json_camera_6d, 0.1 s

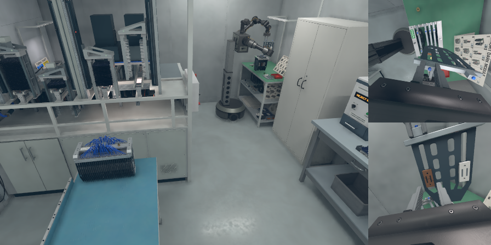R 1378 -1256 3767, 22 -48 85, 98 11 -19, 36. L 1393 -1402 3759, 0 86 51, 96 14 -23, 23. Base. Camera 1252, -1 -86 -51
{"right": {"position": [1.378, -1.256, 3.767], "rotation": [0.000, -0.872, -0.490, 0.976, 0.106, -0.190], "gripper": 0.036}, "left": {"position": [1.393, -1.402, 3.759], "rotation": [0.270, -0.491, 0.828, 0.963, 0.138, -0.232], "gripper": 0.023}, "base": [0.000, 0.000, 0.000]}

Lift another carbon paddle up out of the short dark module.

{"right": {"position": [1.379, -1.262, 3.774], "rotation": [-0.006, -0.862, -0.507, 0.976, 0.105, -0.191], "gripper": 0.036}, "left": {"position": [1.393, -1.401, 3.756], "rotation": [0.219, -0.500, 0.838, 0.976, 0.105, -0.193], "gripper": 0.000}, "base": [0.000, 0.000, 0.000]}
